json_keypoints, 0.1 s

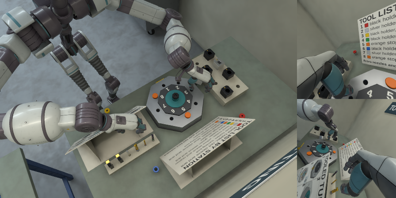R 716 -158 291, 1 0 -100, 64 77 1, 46, tips 21 25 153, 34 91 155, 9 91 155. L 770 288 154, 6 0 -100, -78 -62 -5, 56, tips 21 -21 153, 35 -96 155, 9 -97 155. Base. Camera 1031 -276 1164, -37 28 -89, 71 70 -7
{"right": {"points": [715.1, -157.9, 411.1, 694.8, -182.7, 290.8, 737.1, -132.3, 291.3], "thumb": [20.8, 24.8, 153.0], "index": [34.0, 91.1, 155.0], "middle": [9.4, 91.1, 154.7]}, "left": {"points": [762.8, 288.4, 274.1, 740.8, 265.0, 152.5, 799.9, 311.9, 156.2], "thumb": [21.3, -20.7, 153.3], "index": [34.5, -96.4, 154.9], "middle": [8.9, -96.9, 154.7]}, "base": [0.0, 0.0, 0.000]}

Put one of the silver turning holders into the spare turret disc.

{"right": {"points": [715.0, -157.3, 411.2, 694.6, -182.3, 291.0, 737.0, -131.8, 291.4], "thumb": [21.0, 24.5, 153.3], "index": [33.9, 91.6, 155.2]}, "left": {"points": [749.1, 304.3, 272.6, 725.4, 280.0, 150.6, 795.9, 319.8, 156.0], "thumb": [21.3, -17.1, 153.1], "index": [33.6, -98.5, 154.7], "middle": [9.0, -98.4, 154.7]}, "base": [0.1, 0.0, 0.000]}
